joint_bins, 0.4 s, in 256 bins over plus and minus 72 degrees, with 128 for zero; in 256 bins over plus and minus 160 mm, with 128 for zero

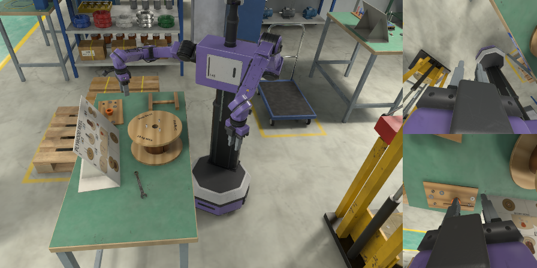R joints 143 114 53 116 -45 -142 -82, 345 -510 1057, 0 1 -100, 58 82 1, 50. L joints 144 -2 4 82 19 -72 -2, 572 213 1114, 0 0 -100, -44 -90 0, 28. Torso joints 827. Base. Camera 1500 407 1981, -71 -27 -66, -38 92 3

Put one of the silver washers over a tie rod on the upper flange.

133 139 122 114 105 138 120 137 128 128 128 128 128 128 128 77 128 128 128 128
